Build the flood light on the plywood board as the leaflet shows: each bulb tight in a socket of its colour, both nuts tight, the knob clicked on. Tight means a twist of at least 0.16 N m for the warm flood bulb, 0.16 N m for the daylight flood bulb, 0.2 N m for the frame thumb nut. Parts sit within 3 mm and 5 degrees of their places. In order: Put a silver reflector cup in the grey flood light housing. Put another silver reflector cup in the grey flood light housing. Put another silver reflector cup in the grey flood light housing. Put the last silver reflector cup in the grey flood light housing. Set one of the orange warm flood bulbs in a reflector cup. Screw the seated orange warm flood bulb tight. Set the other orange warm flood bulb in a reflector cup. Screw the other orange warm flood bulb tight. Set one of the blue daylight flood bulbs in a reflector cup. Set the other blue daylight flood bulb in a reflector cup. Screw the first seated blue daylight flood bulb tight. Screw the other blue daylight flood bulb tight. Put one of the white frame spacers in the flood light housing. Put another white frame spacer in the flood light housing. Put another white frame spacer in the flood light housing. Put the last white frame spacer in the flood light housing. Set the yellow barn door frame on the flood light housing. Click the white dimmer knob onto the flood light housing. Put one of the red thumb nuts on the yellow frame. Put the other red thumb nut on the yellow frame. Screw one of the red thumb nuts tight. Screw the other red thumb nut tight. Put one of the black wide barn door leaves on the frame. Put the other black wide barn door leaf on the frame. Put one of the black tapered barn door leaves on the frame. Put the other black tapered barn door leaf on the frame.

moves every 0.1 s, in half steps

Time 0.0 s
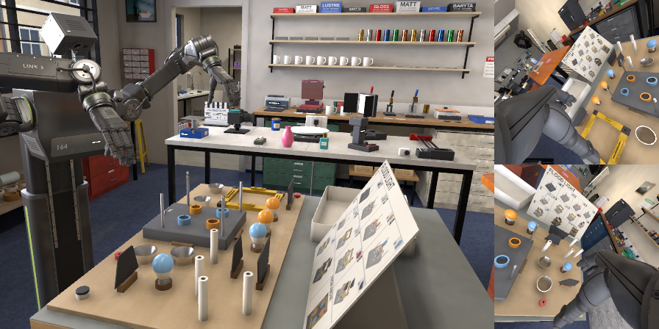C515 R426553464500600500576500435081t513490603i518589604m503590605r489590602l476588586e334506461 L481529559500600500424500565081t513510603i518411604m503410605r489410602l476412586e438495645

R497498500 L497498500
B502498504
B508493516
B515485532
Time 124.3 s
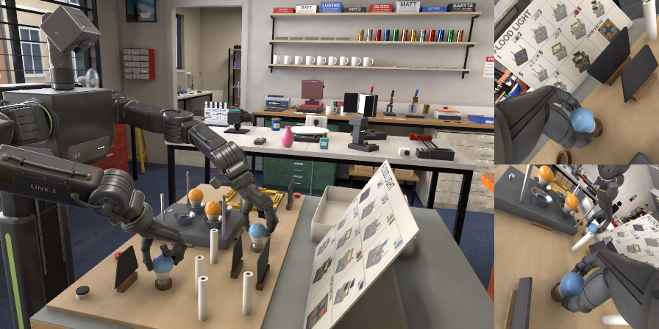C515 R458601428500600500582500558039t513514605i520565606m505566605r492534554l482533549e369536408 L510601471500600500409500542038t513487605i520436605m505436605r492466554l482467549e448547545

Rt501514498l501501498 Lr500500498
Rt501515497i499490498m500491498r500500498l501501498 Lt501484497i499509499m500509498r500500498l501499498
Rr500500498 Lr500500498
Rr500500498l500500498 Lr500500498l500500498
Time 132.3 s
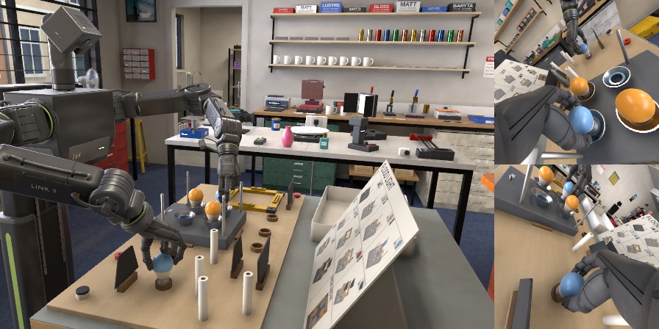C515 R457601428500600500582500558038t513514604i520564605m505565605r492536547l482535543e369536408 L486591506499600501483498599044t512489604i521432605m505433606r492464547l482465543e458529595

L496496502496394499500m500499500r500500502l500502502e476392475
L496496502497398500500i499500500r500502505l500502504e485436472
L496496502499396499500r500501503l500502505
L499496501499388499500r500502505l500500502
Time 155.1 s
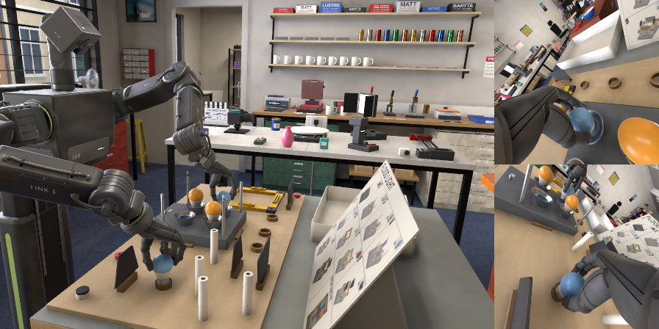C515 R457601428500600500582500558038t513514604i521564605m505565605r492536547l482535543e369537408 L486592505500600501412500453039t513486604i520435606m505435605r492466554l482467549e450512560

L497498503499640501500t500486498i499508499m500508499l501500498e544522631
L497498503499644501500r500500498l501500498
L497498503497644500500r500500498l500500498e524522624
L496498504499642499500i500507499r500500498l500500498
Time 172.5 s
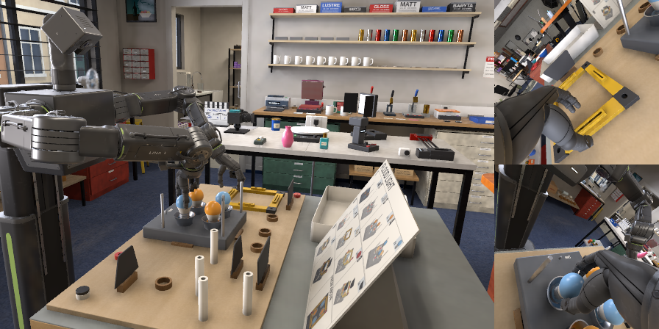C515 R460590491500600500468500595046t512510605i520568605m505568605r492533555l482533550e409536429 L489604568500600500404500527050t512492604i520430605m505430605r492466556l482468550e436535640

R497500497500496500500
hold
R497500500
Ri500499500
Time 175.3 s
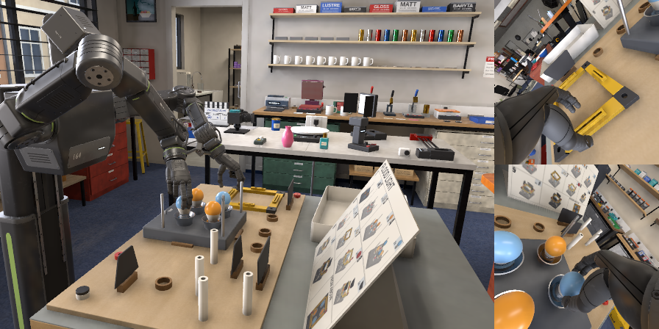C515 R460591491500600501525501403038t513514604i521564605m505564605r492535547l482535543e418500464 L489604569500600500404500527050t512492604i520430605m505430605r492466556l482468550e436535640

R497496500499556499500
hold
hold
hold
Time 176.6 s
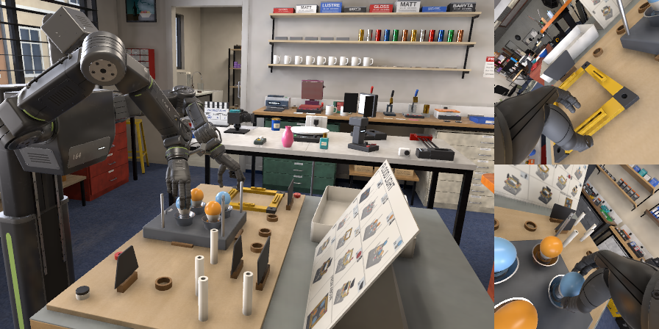C515 R460591491500600500529500404041t513512604i521566605m505566606r492535547l482535543e418497469 L489604568500600500404500527050t512492604i520430605m505430605r492466556l482468550e436535640

R496498499500374500500t500497500i500502500m500502500e467510395
R496498499500370500500t500498500i500502500e461528371
R496500499501370499500m500501500e454558350
R497500500501370499500r500500503l500499501e443586338
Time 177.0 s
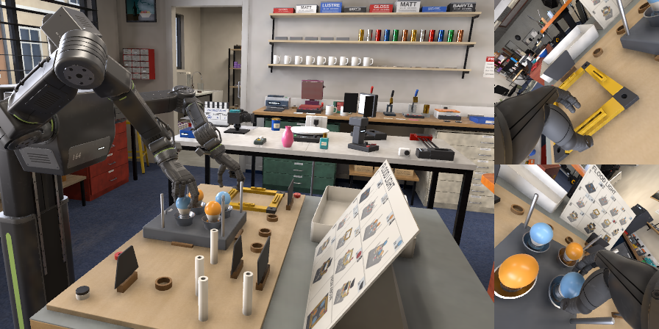C515 R460591491499600499585501448046t513510605i521568605m505568606r492535547l482535543e412500450 L489604568500600500404500527050t512492604i520430605m505430605r492466556l482468550e437535640

R496500499501370499500r500499503l500498505e432594347
R498498496501370499500e428584375
R497498494501372499500t499501500r500500502e431570403
R498498496503378500500r500500502e447560431
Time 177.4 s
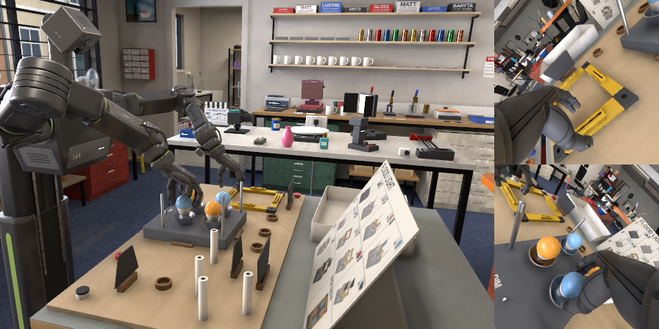C515 R459591491498600499598502520046t513510604i521568605m505568606r492534550l482533547e402514428 L489604568500600500404500527050t512492604i520430605m505430605r492466556l482468550e436535640

R497498497504386498500l501500501
R501498499504392498500r500500502l501500501e484542474
R503498500506394497500
R503496500504392498500m500499499r500500502l500500501
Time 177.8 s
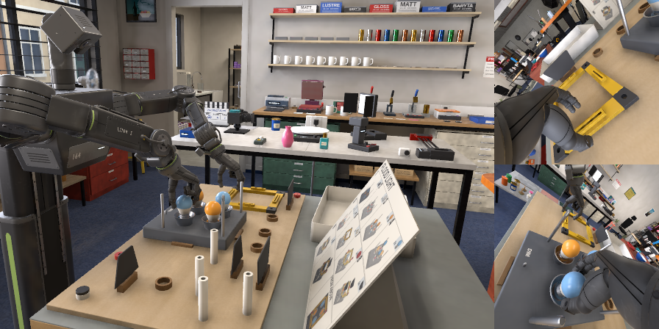C515 R459591491499600498566502575045t512511604i521568605m505568606r492534553l482533548e398521422 L489604568500600500404500527050t512492604i520430605m505430605r492466556l482468550e437535640

R500498500506384500500i499500500
R497498500504376501500r500500502l500500501e545570520
R497498503504372501500
R497496503504378501500
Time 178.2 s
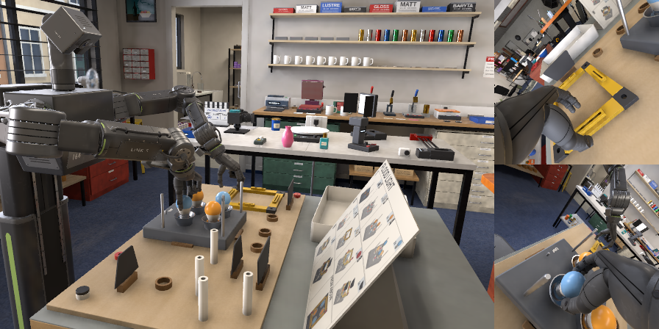C515 R460591490500600499504501600045t512511604i520568605m505568605r492534555l482533549e403533424 L489604568500600500404500527050t512492604i520430605m505430605r492466556l482468550e437535640

R497496503504414501500
hold
R496498502500484500500
hold
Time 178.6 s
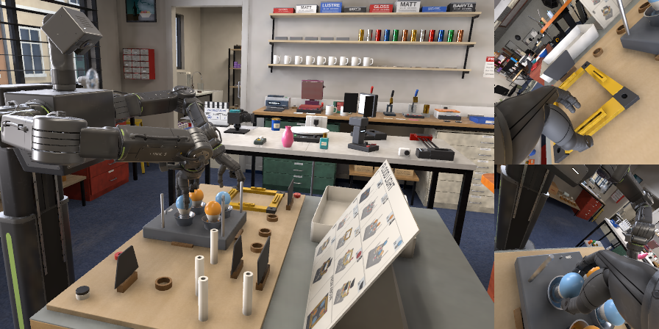C515 R460591491500600501467499595045t512511605i520568605m505568605r492534555l482533549e409537429 L489604568500600500404500527050t512492604i520430605m505430605r492466556l482468550e436535640

R497500500
hold
Rt500505500i500495500m500496500
R497500500500502500500
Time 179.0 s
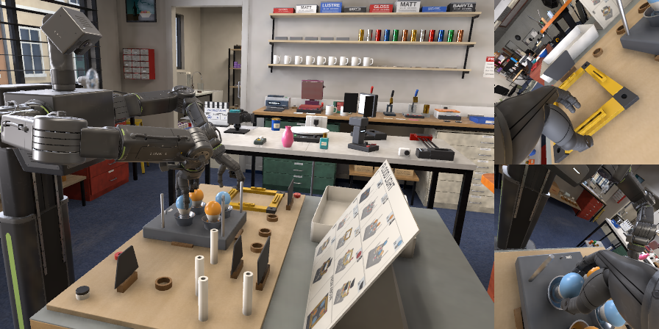C515 R460591491500600500467500594044t512511605i520567605m505567605r492534555l482533549e410537429 L489604568500600500404500527050t512492604i520430605m505430605r492466556l482468550e436535640

R497498500500504500500t501500500i500495500m500495500
R497498500500506500500t500499500i500495500m500496501
R497498500500530500500t500505500i500498500m500499500e487490488
R499500499500568500500t501512499i500497499m500498499r500500498l500500499
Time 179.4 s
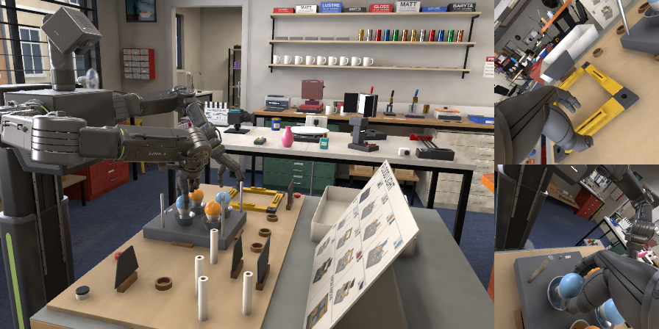C515 R460591491500600500472500596041t512510605i520563606m505564606r492534555l482533549e409536428 L489604568500600500404500527050t512492604i520430605m505430605r492466556l482468550e436535640

R497500497499602499500t502517497i499495499m500496498l500500498e446468458
R497500497501622499500r500500497l501500498e439450460
R496498499501624499500i499492499m500493499l501500498
R496498502501618499500t502513498i499491499r500500498l501501498
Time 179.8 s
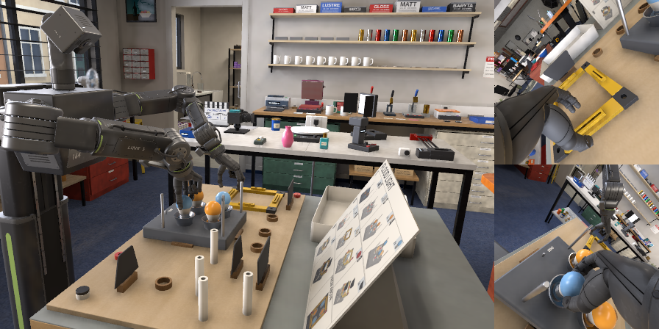C515 R460591491500600499534502594038t512515604i520565605m505565605r492534552l482533547e400529422 L489604568500600500404500527050t512492604i520430605m505430605r492466556l482468550e437535640

R496498502501612499500r500500498l500500498e479444499
R494498500501610499500r500500498l500500498e490482499
R494498500501612499500
R497498500501618496500t504513498r500500498l500500498
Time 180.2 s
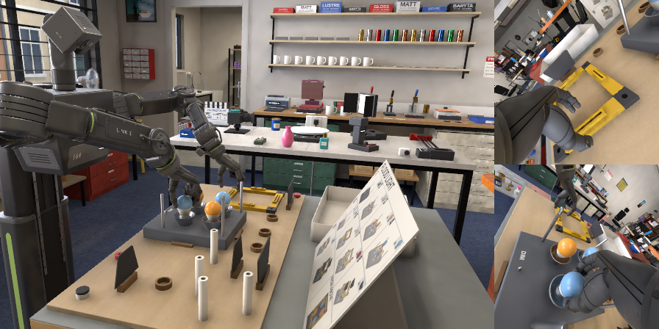C515 R460591491498600499583502555038t511515604i520564606m505565605r492534550l482534545e397523422 L489604568500600500404500527050t512492604i520430605m505430605r492466556l482468550e437535640

R497498500501624496500
R499498501500628497500e566492553
R497498503500630497500e581452586
R497498503497630497500i499490498m500492498r500501499l500501499e586412621
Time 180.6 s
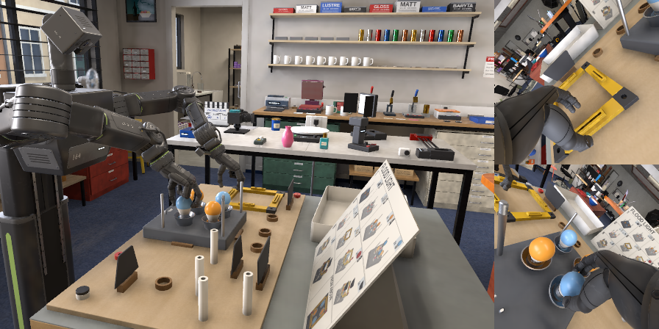C515 R460591491499600501600502497038t512515604i520565606m505565605r492534549l482534544e405522428 L489604568500600500404500527050t512492604i520430605m505430605r492466556l482468550e436535640

R499498501496632499500e579392647
R497498500494632500500e565390667
R497498500494632500500e550406672
R497498500494632500500t504513498r499501499l500501500e538432661
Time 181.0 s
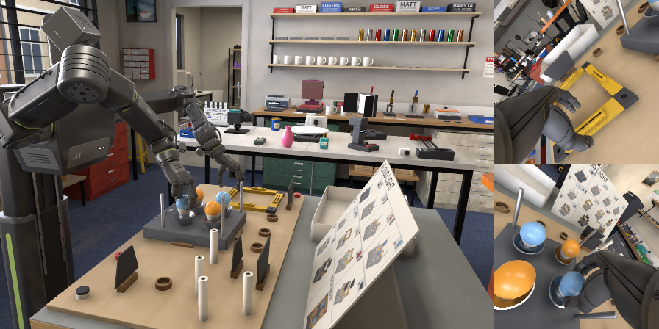C515 R460592491499600502571502430037t512515604i520564605m505564605r492534548l482534543e416504453 L489604568500600500404500527050t512492604i520430605m505430605r492466556l482468550e437535640

R497498500497628500500e526458642
R497496500499594499500e516478600
R499496501499552499500
hold
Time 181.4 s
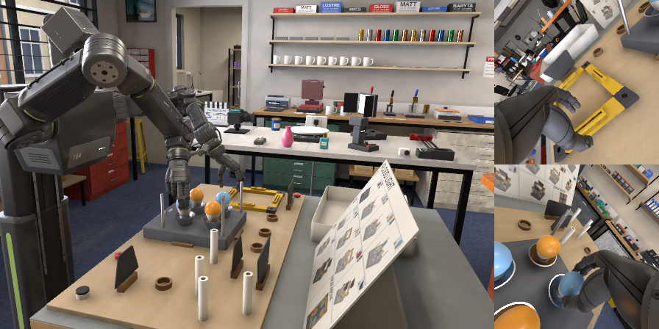C515 R460592491500600500511500401038t513514604i520564605m505564605r491535547l482535543e419499471 L489604568500600500404500527050t512492604i520430605m505430605r492466556l482468550e437535640

hold
hold
hold
Rt501507499i499495499m500496499
R497498500500492500500t500501500i500499500m500499500
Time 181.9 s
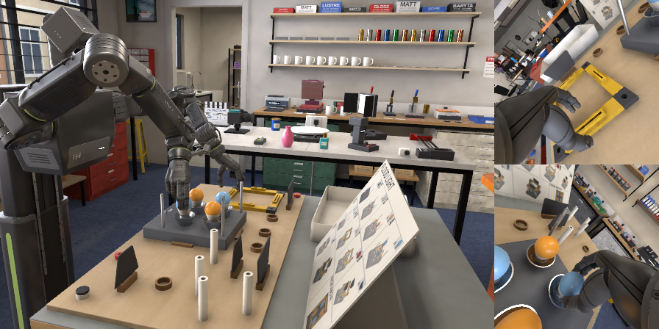C515 R460592491500600500509500400038t513514604i520564605m505564605r491535547l482535543e419499472 L489604568500600500404500527050t512492604i520430605m505430605r492466556l482468550e436535640

R499498499500456500500t500499500i500501500m500501500
R499498499500416500500t500498500i500501500m500501500e480486460
R499498499500386500500t500498500i500502500m500502500e474498419
R496498499500374500500t500498500i500503500m500502500e468508396
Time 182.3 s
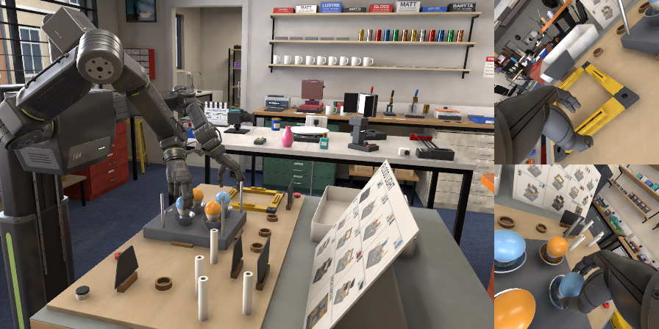C515 R460591491500600500537500407042t513512605i520566605m505566605r491535547l482535543e417497466 L489604569500600500404500527050t512492604i520430605m505430605r492466556l482468550e436535640

R494500500500372500500t500498500i500502500m500502500e463532370
R494500500501370499500e453564345
R496498502501370499500r500500502l500498502e442592334
R497498497501370499500r500499503l500499502e431598345
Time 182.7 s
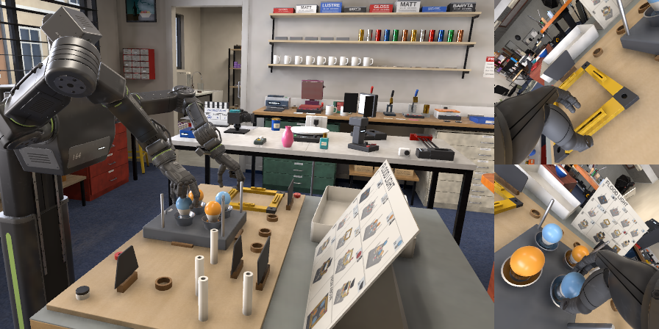C515 R460591492499600500594501465046t513510605i520568605m505568606r491535547l482535543e410505443 L489604568500600500404500527050t512492604i520430605m505430605r492466556l482468550e437535640

R497498494501370499500e425588372
R497500494501372499500l500500501e433560410
R497500494501380499500t499501500r500500502l500500501e447542440
R500500497503388497500l501498503
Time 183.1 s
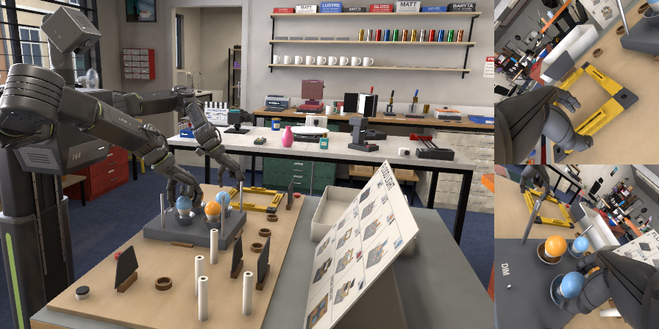C515 R459592491498600498593502537046t513510605i520568605m505568606r491534550l481534545e400516426 L489604568500600500404500527050t512492604i520430605m505430605r492466556l482468550e436535640

R501498499504394498500e482544472
R503496500504396498500r500500502e493576472
R501496499504394498500l500500501
R499498499504386501500r500500502l500500501
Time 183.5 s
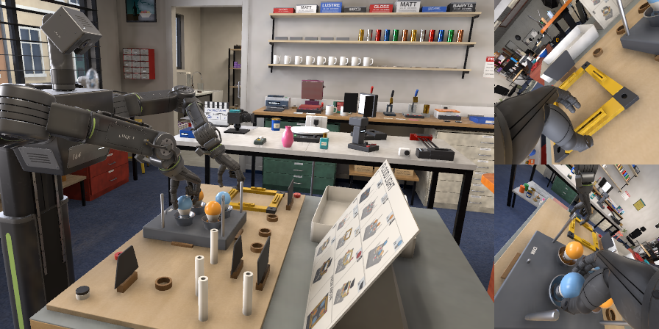C515 R460591491500600498556502583045t512511605i520568605m505568606r491534553l482532548e398525421 L489604568500600500404500527050t512492604i520430605m505430605r492466556l482468550e437535640

R497498500504378501500r500500502l500500501
R497498503504370501500l501500501e559552539
R497498503504376501500r500500502l501500501
R497498503504410501500
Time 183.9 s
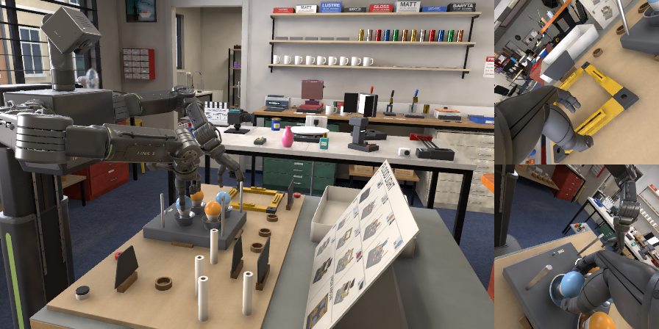C515 R460592490500600499488501599045t512511605i520568605m505568606r491534554l482532549e406535426 L489604568500600500404500527050t512492604i520430605m505430605r492466556l482468550e436535640

R497496503503450500500e535508530
hold
hold
hold
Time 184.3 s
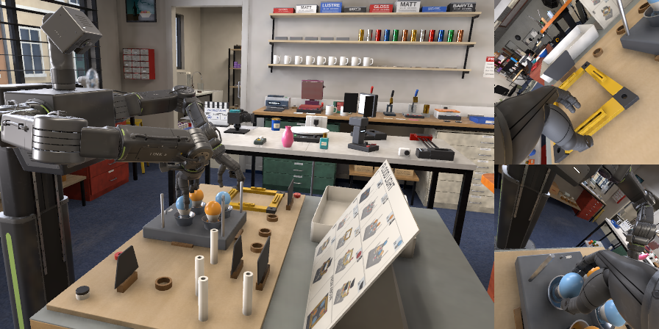C515 R460591491500600501467499594045t512511605i520568605m505568606r491534555l482532550e409536429 L489604568500600500404500527050t512492604i520430605m505430605r492466556l482468550e437534640

hold
R499500499500502500500t500505500i500495500m500495500
R497500500500504500500
Rt500501500i500495500m500495500
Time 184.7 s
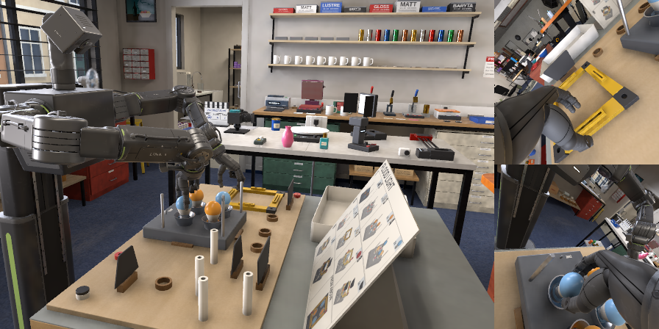C515 R460591491500600500468500595041t512512605i520565605m505565606r491534555l482532550e409536429 L489604568500600500404500527050t512492604i520430605m505430605r492466556l482468550e437534640

R497500500500510500500i500499500m500499500
R499500499499544499500t501506499i499498499m500498499
R497500497499584499500t502513498i499496499m500496498r500500498l500501498e455478463
R497498497500614500500t502516498i499494499m500494498l500500498
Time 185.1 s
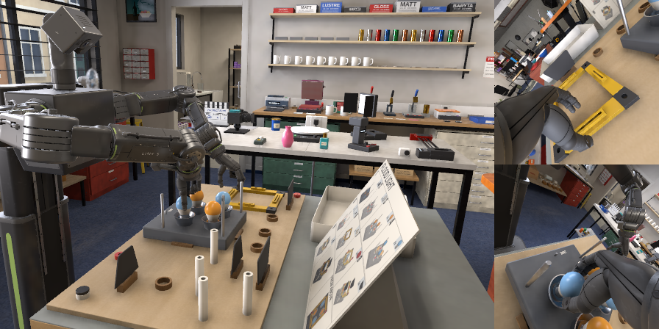C515 R460592491500600499496501600039t512513604i520564605m505564605r491534554l482533549e406535426 L489604568500600500404500527050t512492604i520430605m505430605r492466556l482468550e437535640

R496498499501624499500t502514498i499493499r500500498e441440464
R496498499501620499500i499492499m500493499r500500498l501500498
R496496502501614499500r500500498e470422497
R494498500503608500500r500500498l501501498e481460496
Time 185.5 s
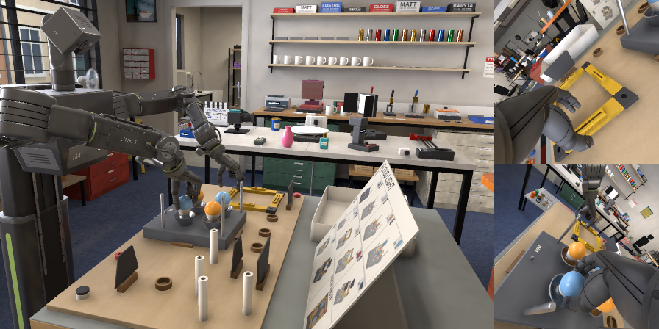C515 R460592491499600498560502580038t512514604i520564605m505564605r492534552l483533547e398524422 L489604568500600500404500527050t512492604i520430605m505430605r492466556l482468550e436535640

R496498502504608498500r500500498l500500498
R496498502503612497500
R497498500501620496500m500492498r500500498l500500498
R497496500500626497500
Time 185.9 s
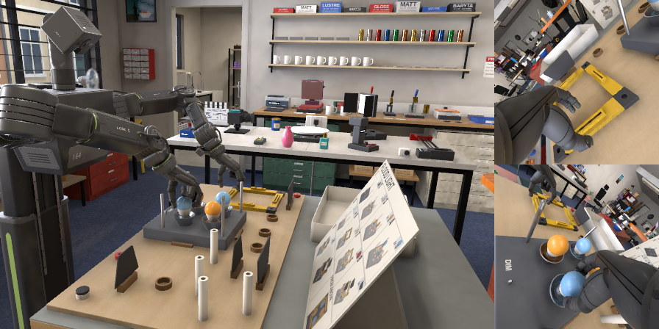C515 R460592491498600500596502528038t511515604i520565605m505565605r492534550l482533544e399523422 L489604568500600500404500527050t512492604i520430605m505430605r492466556l482468550e437535640

R499496501500630497500e569486558
R497498503500632497500t503512498r500501498l500501499e583444593
R497498503497632497500e585406629
R497498500496632499500e576390653
